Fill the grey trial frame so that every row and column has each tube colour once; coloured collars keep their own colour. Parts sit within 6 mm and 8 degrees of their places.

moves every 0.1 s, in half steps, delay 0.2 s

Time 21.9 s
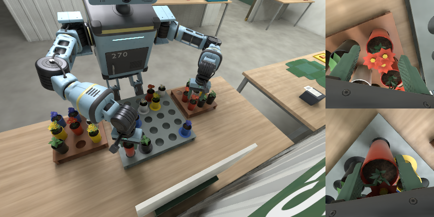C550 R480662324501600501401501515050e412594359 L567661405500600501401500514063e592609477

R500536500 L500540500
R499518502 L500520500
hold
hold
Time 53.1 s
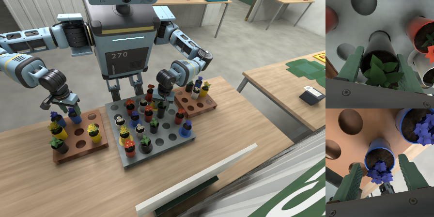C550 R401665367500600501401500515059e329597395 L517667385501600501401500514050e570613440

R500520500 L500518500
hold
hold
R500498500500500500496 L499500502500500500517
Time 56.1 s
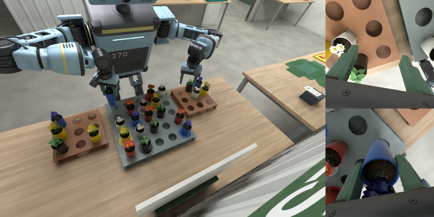C550 R448650393500600500401500515050e374581363 L556647426500600501401500515067e594602488

R585506545e615500496 L572506572
R583510545e611502505 L570510572
R577516542 L567516568
R571518537 L562522561
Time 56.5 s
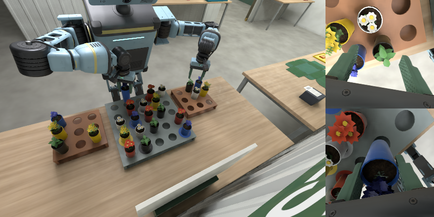C550 R466652404500600501401500515050e401580360 L572649442500600501401500515067e593599513

R555528529 L546532547501498498500
R537528520 L532532531
R516520508 L515520514
L503506504
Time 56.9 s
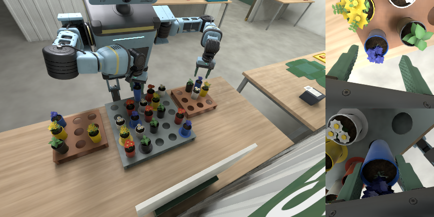C550 R481657412500600501401500515050e421583362 L584654454500600501401500514067e588595530

R498498499
hold
hold
hold
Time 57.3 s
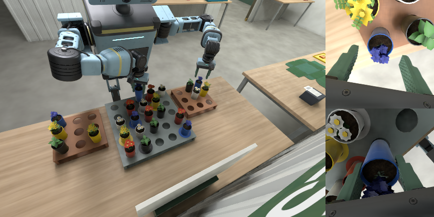C550 R482659412501600501401501515050e424585363 L585656455501600501401500514067e587595532

R500512504 L500522500500500500496
R501526507502500501500 L499546502499500502500
R499544506 L500560500499500502496
R499554502e511528501 L500564500500500500496
R500550500 L500554500
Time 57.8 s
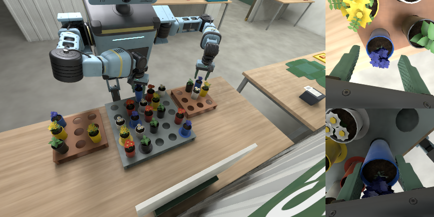C550 R482662413500600501401500515050e425587363 L585661456500600501401500514063e587595531

R501534498 L500538500
R500518500 L500520500
hold
hold
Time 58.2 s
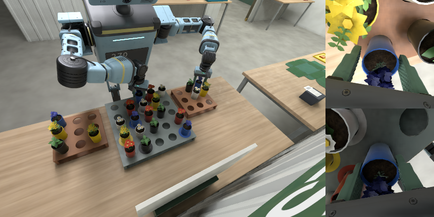C550 R482672413500600502401500515050e427593363 L585672456500600501401500514059e588597529

R500502500500500500517 L501500498500500500496
hold
L500498500500500500496
hold
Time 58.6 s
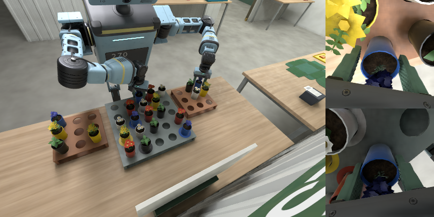C550 R482673413500600501401500515056e427593363 L585673456500600501401500514055e588597529

L500500500500500500496
hold
L500500500500500500496
hold
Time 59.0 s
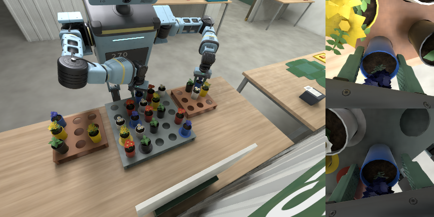C550 R482673413500600501401500515067e427593363 L585673456500600501401500514050e588597529

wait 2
R500470500 L500478500
R500438500 L500452500
R500416500 L499428502
R498410499 L499414502
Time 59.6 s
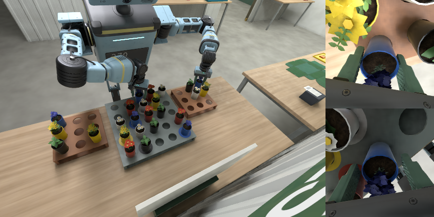C550 R482668413500600501401500515067e426592363 L585670456500600501401500514050e588597530

R486430491 L500402500
R472458480e457472492 L498396499
R455476465e438478490 L492400489
R441480456 L483408476
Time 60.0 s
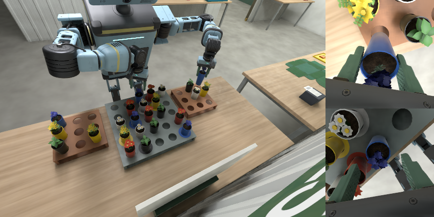C550 R480652412500600501401500515067e422582363 L585650456500600501401500514050e587594532

R434486448 L466426450
R430490446 L453448428
R429492445 L443468415500502500500e529506390
R429494445 L441482411
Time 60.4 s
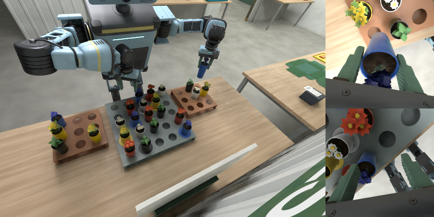C550 R467648402501600501401500515067e405579360 L579632448500600501401500514050e590595524

R428496447 L441490411
R429498445e401506521 L438496412
R429498445 L437498410e493498386
R430498446 L437500410e485482393
